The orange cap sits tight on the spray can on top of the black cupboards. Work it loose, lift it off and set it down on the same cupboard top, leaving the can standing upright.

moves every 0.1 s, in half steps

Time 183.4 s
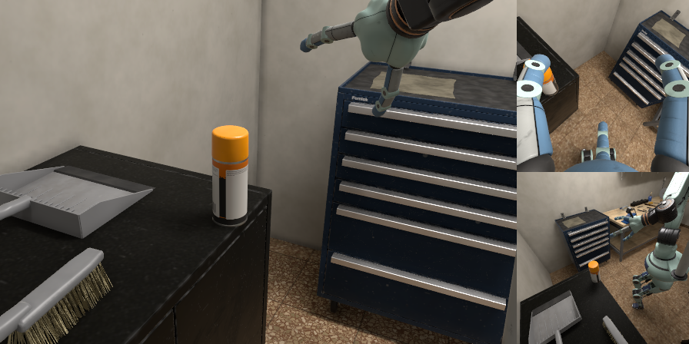C525 R538530431485551585598521505142t500418647i571541647m429541647e628467373

Rt500501500i499500500m501500500
R496502501499504502500t500512500i490494500m510494500
R492504502496510507500
R488506503493514512500t500510499i491495499m509495499
R486506502490516515500t500507499i491495499m509495499
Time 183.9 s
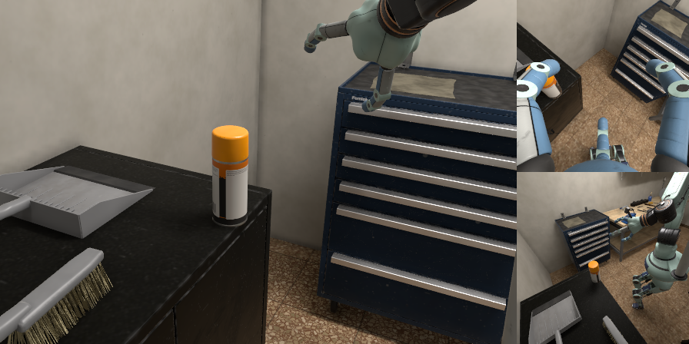C525 R536531432488553584596528496122t500431647i560534647m440534647e625467373

R484506503489520518500t500506500i490495500m510495500
R482508503489522520500t500505500i490494500m510494500
R480508504489524520500t500506500i495497500m505497500
R480508504488524522500t500507500i497498500m503498500
R478510504486526525500t500499500i498499500m502499500
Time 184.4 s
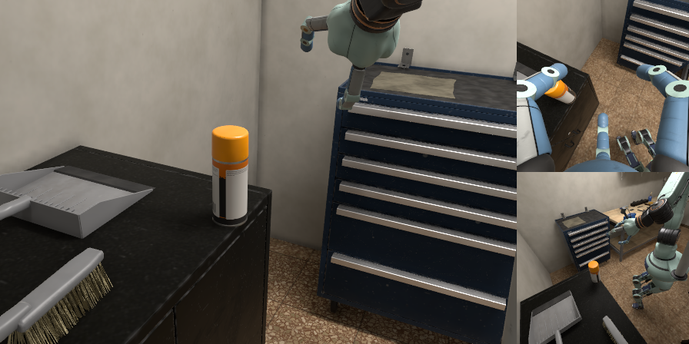C525 R531533432494560580587543474101t500440646i550529647m450529647e616465373

R478510504486526523500t500506501i485491499m515491499
R478508504486526523500t500503500i499499500m501499500
R478508502486526523500t500509500i493496500m507496500
R478508502486526523500t500501499i507504500m493504500
R478508504488526522500
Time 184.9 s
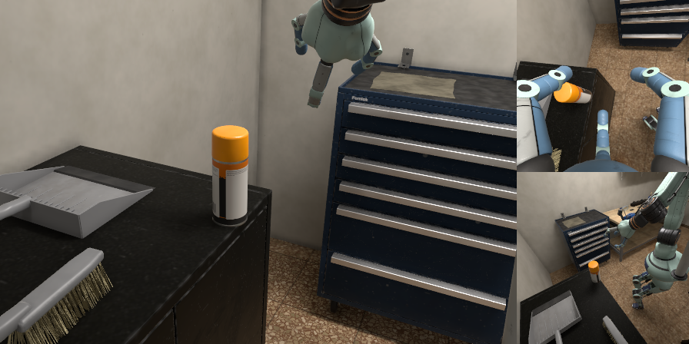C525 R525536433499570571563556446089t500446646i544526647m456526647e607465374

R478508504488526522500t500498500
R478508504486526525500
R480508504486526523500
R480510504488526522500
R478510502488526522500
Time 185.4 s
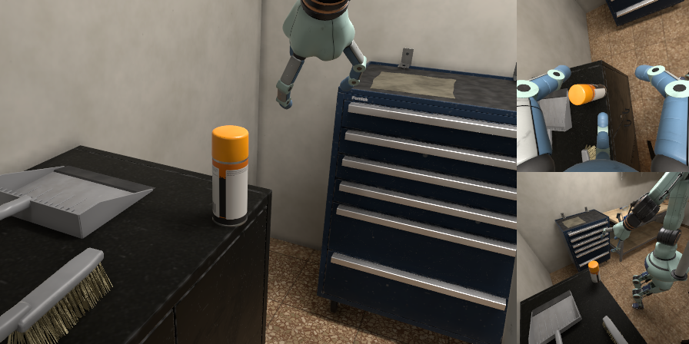C525 R519539434500578562533559426096t500444647i548528646m452528646e601465376

R478508504486526523500
R480508504486526525500
R480510504486526525500
R480510504486526523500
R478508504486526523500
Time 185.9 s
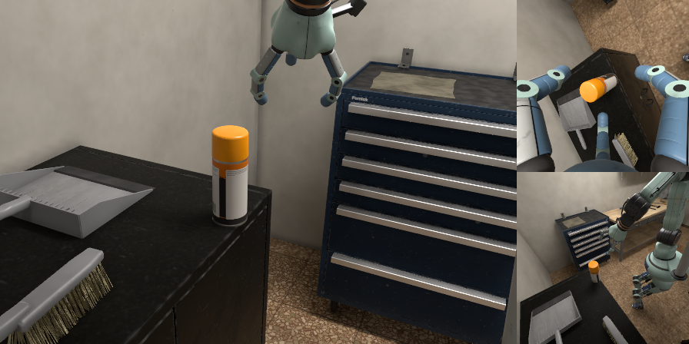C525 R513542435496585552500552414096t500444647i548528646m452528646e596466377

R478508504488526522500
R480510504488524522500
R481510506486524525500
R481510506486526525500
R481510506486526523500
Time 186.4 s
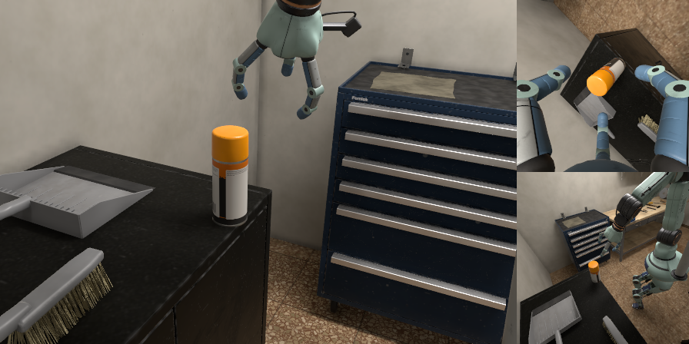C525 R507545436487589543468537413096t500444647i548528646m452528646e594466378

R481512506486526523500
R481512506486526523500
R483512507488526522500
R483512507488526524500
R483512507486526525500
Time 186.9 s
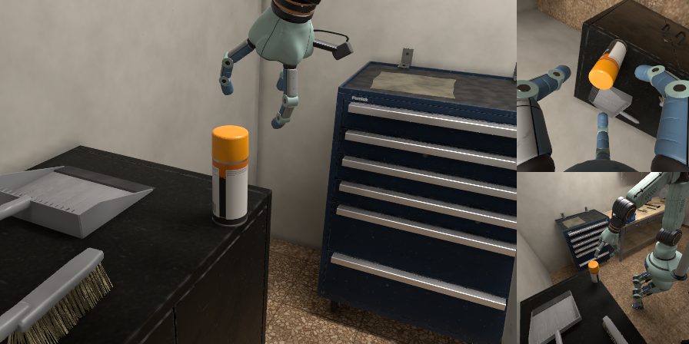C525 R502548438477590536440516421096t500444647i548528646m452528646e592467380

R483512507486526523500
R483512507486526523500
R484512509486526523500
R486512508488524522500
R488512508489522520500
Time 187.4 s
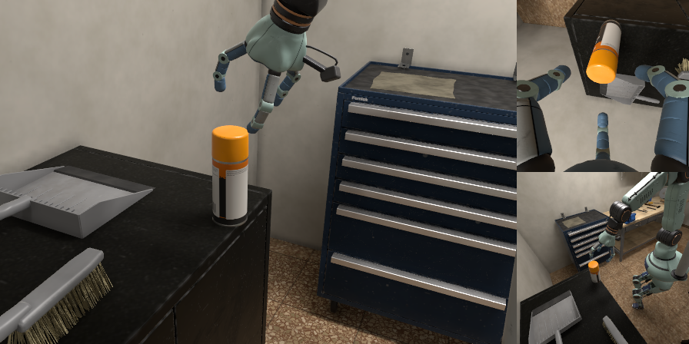C525 R497551440465588532422492438096t500444647i548528646m452528646e591467381

R489512505491520517500
R489510505490518515500
R492508507492516515500
R493508506493514512500
R495508504495512510500
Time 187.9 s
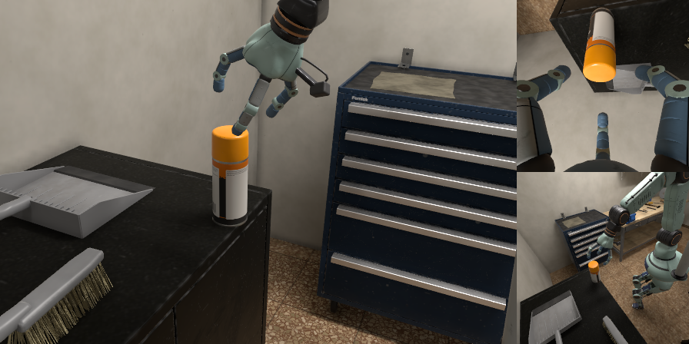C525 R495554442458586531416476452096t500444647i548528646m452528646e590467382

R495504504496508507500
hold
R500500500
hold
Rt500502500i499499500m501499500
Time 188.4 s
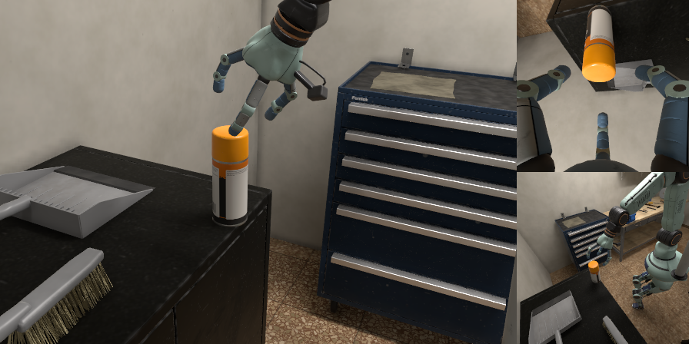C525 R494554442457585531415474454096t500444647i548528646m452528646e590467382

R493510506496500495500t500505500i495497500m505497500
R484526517490500488500t500513499i485491499m515491499
R478542525487500483500t500506500i492496500m508496500
R480556523485502477500t500497500i503502500m497502500
R484562515485502477500
